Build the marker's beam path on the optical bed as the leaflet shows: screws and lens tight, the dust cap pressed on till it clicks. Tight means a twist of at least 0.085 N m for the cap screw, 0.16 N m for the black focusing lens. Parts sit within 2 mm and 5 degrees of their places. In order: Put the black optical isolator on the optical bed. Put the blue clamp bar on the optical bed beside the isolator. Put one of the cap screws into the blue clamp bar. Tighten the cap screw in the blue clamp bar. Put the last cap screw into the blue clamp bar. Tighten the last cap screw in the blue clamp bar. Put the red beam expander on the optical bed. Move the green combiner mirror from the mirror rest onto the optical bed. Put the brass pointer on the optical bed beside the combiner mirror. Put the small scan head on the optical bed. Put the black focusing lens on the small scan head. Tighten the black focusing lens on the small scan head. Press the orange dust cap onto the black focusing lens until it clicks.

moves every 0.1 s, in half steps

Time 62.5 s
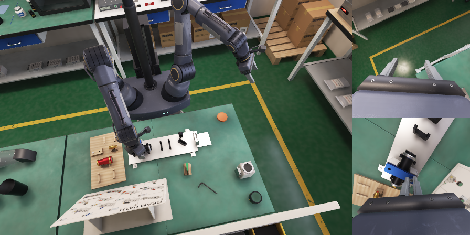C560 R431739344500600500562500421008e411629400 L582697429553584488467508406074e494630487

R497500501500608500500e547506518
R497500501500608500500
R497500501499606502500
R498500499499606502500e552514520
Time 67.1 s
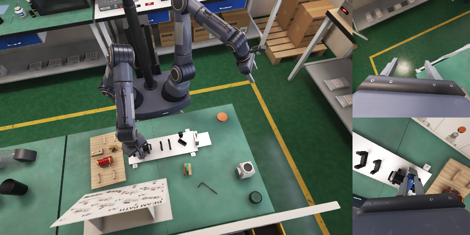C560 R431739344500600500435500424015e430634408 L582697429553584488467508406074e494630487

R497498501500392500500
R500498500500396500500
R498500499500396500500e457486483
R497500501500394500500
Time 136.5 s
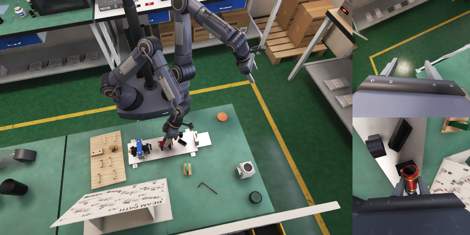C560 R463743358458583462517466408035e455650436 L582697429553584488467508406074e494630487

R497516501
R498514499
R500512500
R499508502
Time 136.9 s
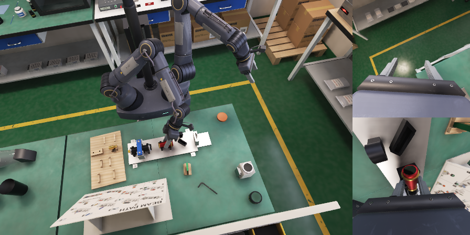C560 R463747358458583462517466408035e456651435 L582697429553584488467508406074e494630487

R497504501
hold
hold
R498500499500498500500
hold
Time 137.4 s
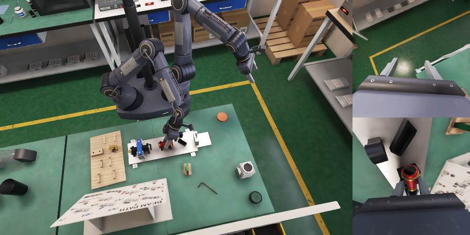C560 R463747358459583462518466408035e456651435 L582697429553584488467508406074e494630487

hold
hold
R497502501500500500514
hold
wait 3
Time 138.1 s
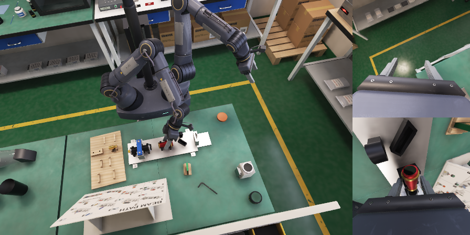C560 R463747358459583462518466408049e456651435 L582697429553584488467508406074e494630487

R500498500
hold
R499496502
R501492503
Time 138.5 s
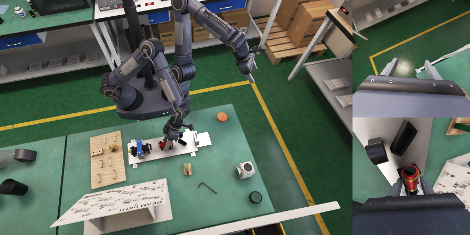C560 R463747358459583462518466408049e456651435 L582697429553584488467508406074e494630487

R504486506
R504476506501500498500
R502466505502500494500e482480509
R495460496504500489507
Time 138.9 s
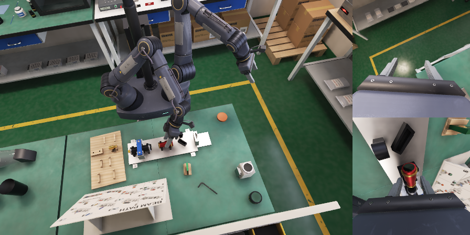C560 R465742359460584462517466407049e454649436 L582697429553584488467508406074e494630487

R484454484506500483500
R474452470510498478500
R466454457512498470500
R467458448514498465500
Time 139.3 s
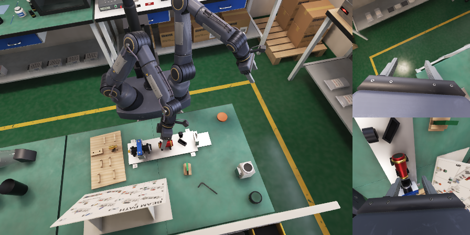C560 R461733355472590467514469406056e441637429 L582697429553584488467508406074e494630487

R472464446515498461500
R487472447516498459500
R501480448516498459500
R517488451516498459500e443496426
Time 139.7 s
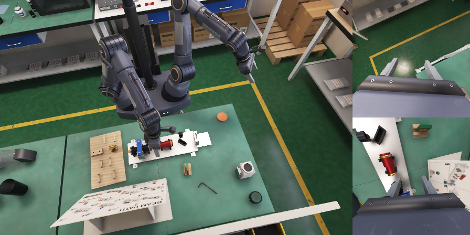C560 R457726341505598480507479402056e422629412 L582697429553584488467508406074e494630487

R533494454517498457500e456508426
R547504457517498457500
R560512461516498459500
R570520469516498461500
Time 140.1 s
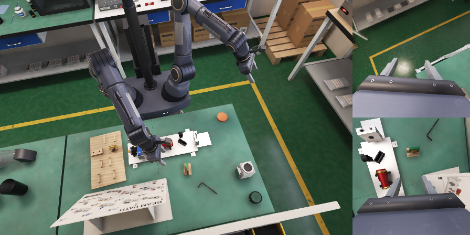C560 R467727332534594492503490401056e414632396 L582697428553584488467508406074e494630487

R574526475514498465500
R568530481512498470500
R557528488508498477500
R542524495505498485500
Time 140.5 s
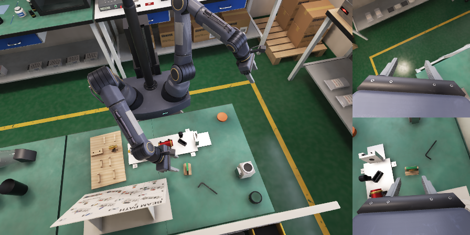C560 R482733326554584501504499400056e414641381 L582697428553584488467508406074e494630487

R525516500503500492500
R512510502501500496500
R506506502
R501502503
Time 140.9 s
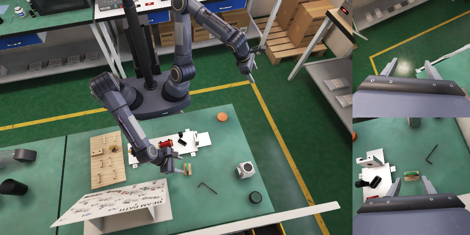C560 R486736326557582502504500400056e416644379 L582697428553584488467508406074e494630487

hold
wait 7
R499498504
hold
hold
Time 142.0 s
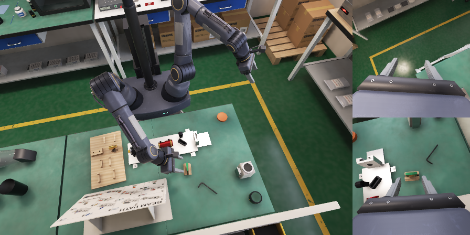C560 R486736326557582502504500400056e416644379 L582697428553584488467508406074e494630487

hold
R499500502e508500503
R504506501
R512516502
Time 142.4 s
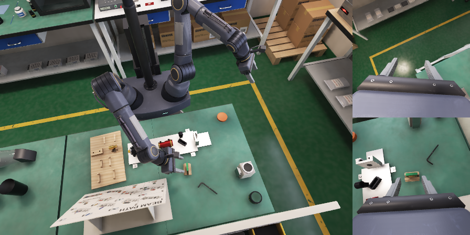C560 R487737326557582502504500400056e417644379 L582697428553584488467508406074e494630487

R518528502
R522534503
R525536502
R520528503
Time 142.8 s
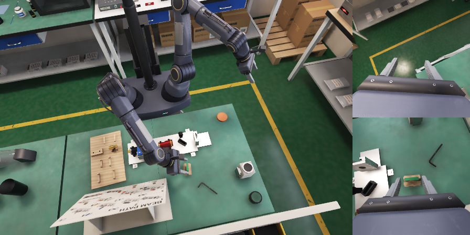C560 R492744326557582503504500400056e421649376 L582697428553584488467508406074e494630487

R512518502
R506510502
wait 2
R497498501500500500460
R499498502500500500460
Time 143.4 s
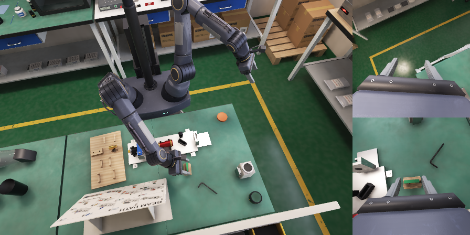C560 R494747327557582502504500400056e422651375 L582697428553584488467508406074e494630487

R499498502500500500460
hold
R497498501500500500460
R497500501500500500461
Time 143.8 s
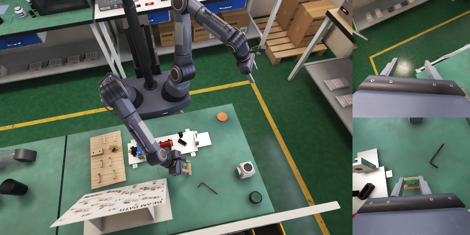C560 R494747327557582502504500400039e423651375 L582697428553584488467508406074e494630487

hold
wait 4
Re477504486
Re460508474
Re460510474
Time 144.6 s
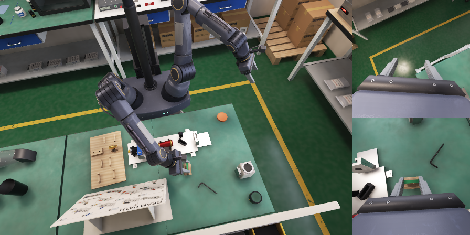C560 R494747327557582502504500400039e418651372 L582697428553584488467508406074e494630487

Re462512474
Re462514474
Re465514478
R497498501
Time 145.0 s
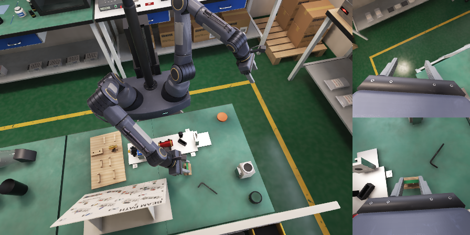C560 R494747327557582502504500400039e411654367 L582697428553584488467508406074e494630487

R497494501e487504494
R497488501
R497478501
R499470504500502500500
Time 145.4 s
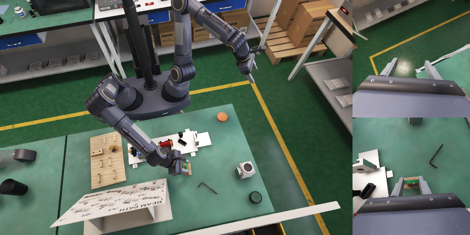C560 R493744326557582503504500400039e409654367 L582697428553584488467508406074e494630487

R497464508503508503500
R496462511506518508500
R496468518508526513500
R496476524511536517500
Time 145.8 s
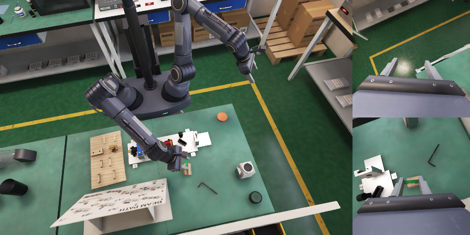C560 R493737329552585499491504400039e412647374 L582697428553584488467508406074e494630487

R492484529512546519500
R492486531512554521500
R491490533510558520500
R491492533508558520500
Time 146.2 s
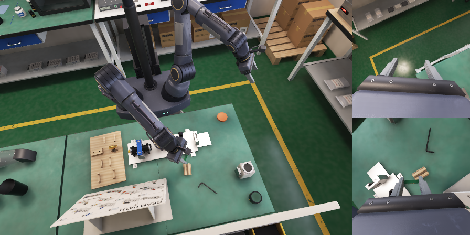C560 R492735335537592490454509412039e422640388 L582697429553584488467508406074e494630487

R490492535506562519500
R490492535501562515500
R490494535497562514500
R491496533495562513500
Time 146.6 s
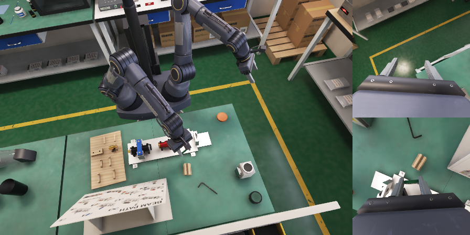C560 R490733342518596478418502443039e434637405 L582697429553584488467508406074e494630487

R491496533494560511500e559516581
R490498535491560508500
R490498535487562508500
R491498533483562507500
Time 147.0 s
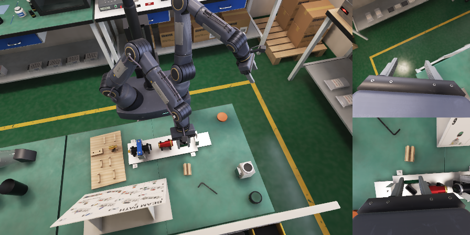C560 R488733350498595468401493486039e446642423 L582697429553584488467508406074e494630487

R493500533482562504500
R491500533478558501500
R489502532477556500500
R492506531477552500500
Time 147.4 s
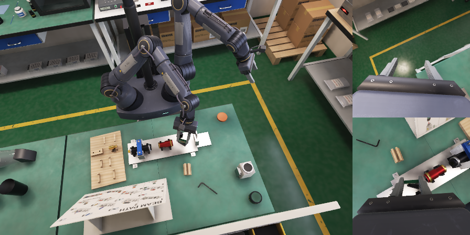C560 R487733357480589458405493532039e456651440 L582697429553584488467508406074e494630487

R493510525478542501500
R494514519483532500500
R494518513487522500500
R496518507492512499500
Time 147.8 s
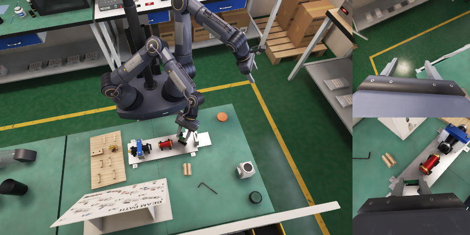C560 R486736361468583454417499555039e461661448 L582697429553584488467508406074e494630487

R497514503
R497508501
R499504502501500498500
hold
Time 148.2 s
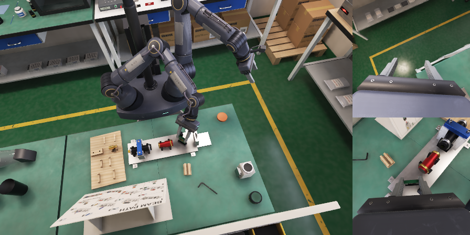C560 R486739361467582453418500557039e462662448 L582697429553584488467508406074e494630487

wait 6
R498498499
hold
hold
R498500499
hold
hold
hold
R497502501
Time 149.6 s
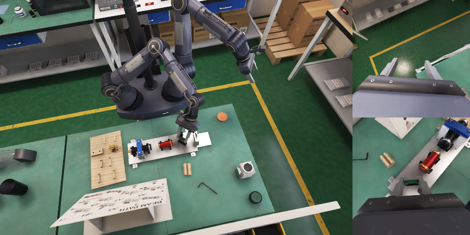C560 R486739361468582453418500557039e462662448 L582697429553584488467508406074e494630487

R496506499497500501500
R496510499
R496512501
R497514501
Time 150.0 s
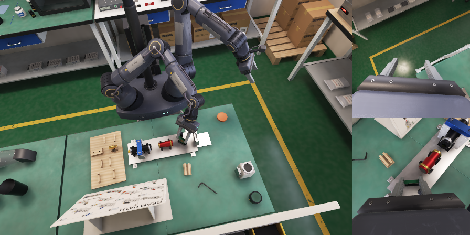C560 R486741361467581452418500557039e463664449 L582697429553584488467508406074e494630487

R498512499
R498508499
R498504499
hold
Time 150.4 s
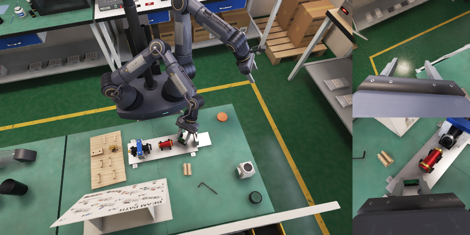C560 R486743361467582452418500557039e464665448 L582697429553584488467508406074e494630487

R498500499
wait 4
R498500499500502500514
hold
hold
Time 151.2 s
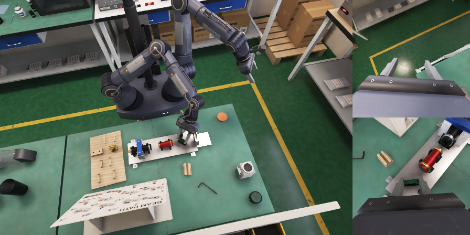C560 R486743361467582453418500558039e464665448 L582697429553584488467508406074e494630487

hold
hold
hold
hold
R497500501e496490494
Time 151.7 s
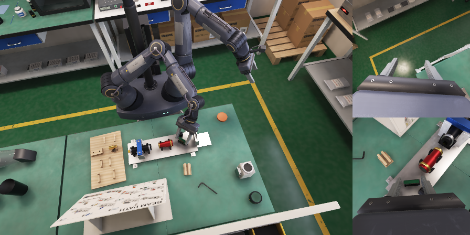C560 R486743361467582453418500558053e464665448 L582697429553584488467508406074e494630487

Re491480484
hold
R499496502e496490494 L497498497503502499500
R502490505 L494500487505508498500
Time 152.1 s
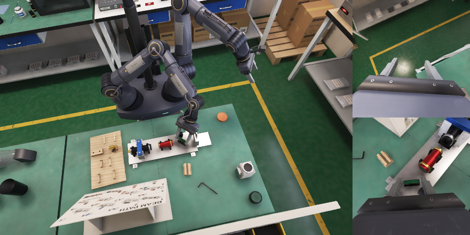C560 R486743361467581453418500558053e462662446 L582697429553584488467508406074e494630487

R502484507 L491504476511514498500
R500478513501500498500 L489508458518522498500
R497468516501500496500 L485510440525532496500
R495470513e480472502 L485510446523530495500
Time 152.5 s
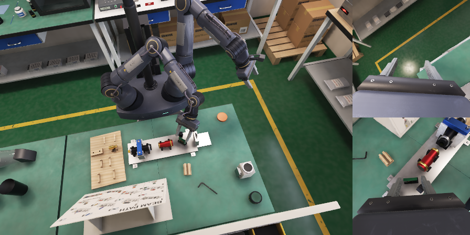C560 R486738364468582453418501558053e460658447 L580698419553584490451521415074e499628482

R496484507501502498500e480466478 L490504473511516498500
Re479464461
Re479464455
Re478468452
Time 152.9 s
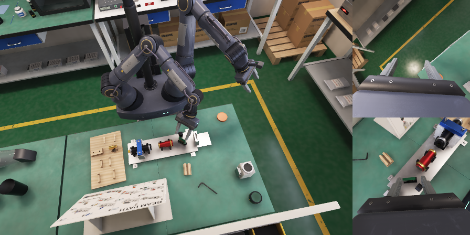C560 R486736365468583453419501558053e455651440 L579699416553584491446526420074e501628481

Re479472450
R496496501500500500483e476474452 L497500497503502499500
R483480507502502494500e464462471 L491506463516520497500
R464460513504506489500 L481516426531542496500
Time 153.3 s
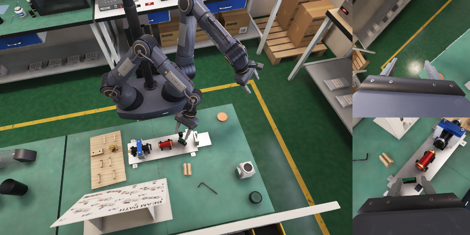C560 R485736365468583454419502558053e449644431 L579700415554584492444528422074e504627478

R443450512506508483500 L477520407540552495500
R427450511509510480500e405434495 L474522402542554495500
R417454508510512476500e391436486 L474522402542554495500
R410456505511514474500 L474522402542554495500
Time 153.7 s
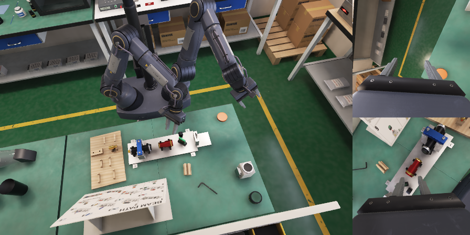C560 R470724367480590461425511565036e429630431 L574705392554584497420550467074e516626461

R408462502512514477500 L475524405539554497500
R408468502512514477500 L477526407539554498500
R403472499513516475500 L477528406540554499500
R401478498515516475500 L475526405540552499500
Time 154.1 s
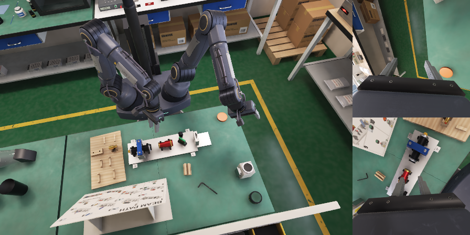C560 R452718367492595470433518573036e401622428 L570710373555584500417554511074e524628440

R404486497517516476500 L477528407540552499500
R403492494517516476500 L477530407540554499500
R404498490516516478500 L476530409540552501500
R402504490516516478500 L477530407541552504500
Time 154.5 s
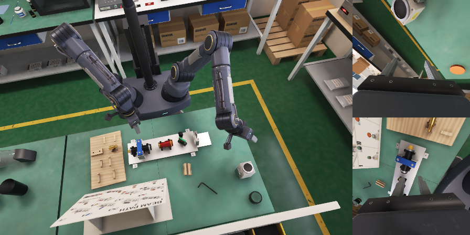C560 R429715365510598483448519583036e373623425 L564718349555583506434540563074e528636417

R405512488518514479500 L478530410539550503500
R406518485518514479500 L477532412537550502500
R408524483520516479500 L480532417535548503500
R413528483519516481500 L484526429531540502500
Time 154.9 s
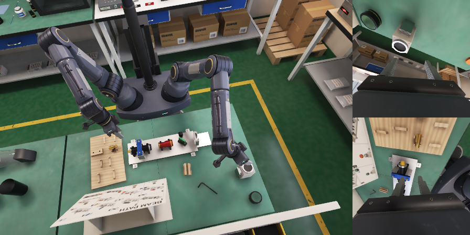C560 R408719362525597495461515591036e361627427 L559725330556582510462515591074e527649398

R415534483518514483500 L489520446525532502500
R418538480518512485500 L491514463516522501500
R426540481515512486500 L496508480510514501500
R434542482515510486500 L498504489
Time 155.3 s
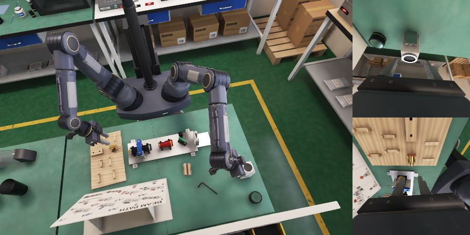C560 R391727357537593505472506596036e377624415 L557729321556582512479500598074e524657389

R450540487513508487500 L499500497500502500500
R465536490509506492500 L497498501
R480526497506504496500
R494516500 L501498503500500500500
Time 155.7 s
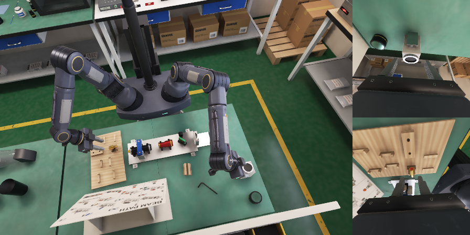C560 R382735355544589510477500597036e382628399 L557729320557582511480500598074e524657388

R497510501 L501498503
R499504502500500500500
hold
hold
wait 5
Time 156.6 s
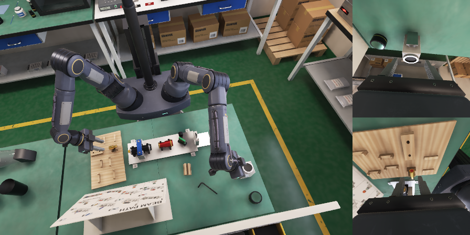C560 R382737355544589510477500597036e382629397 L557729320556582511480500598074e524657388

R501498503
R503498503
hold
hold
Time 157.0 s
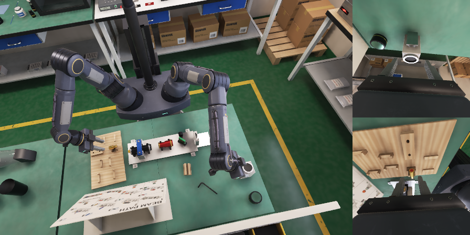C560 R382737355544589510477500597036e382628398 L557729320556582511480500598074e524657388

R501502503
R503508503
R509520505
R516532510500502500500e515510475
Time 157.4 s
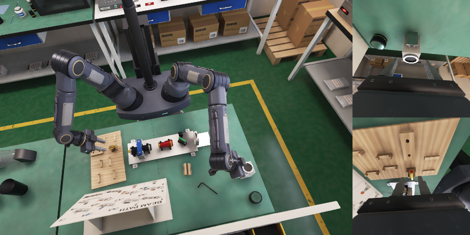C560 R384740355544589510477500597036e383629396 L557729320556582511480500598074e524657388

R518540508
R520540509
R516532508
R511522506
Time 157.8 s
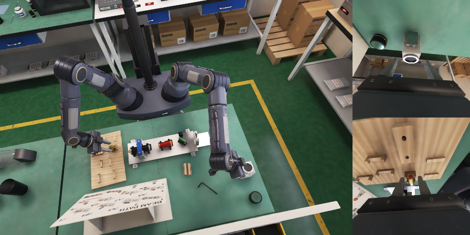C560 R388748357544589510478500598036e385632390 L557729320556582511480500598074e524657388

R506510502
R503504503
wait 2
R499498502500500500464
hold
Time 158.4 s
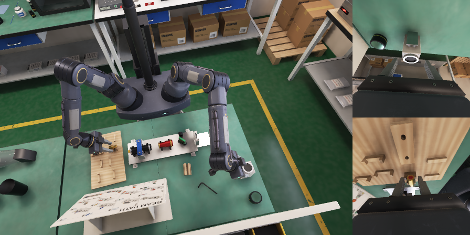C560 R388749357544589510478500598036e386632389 L557729320556582511480500598074e524657388

hold
hold
hold
hold
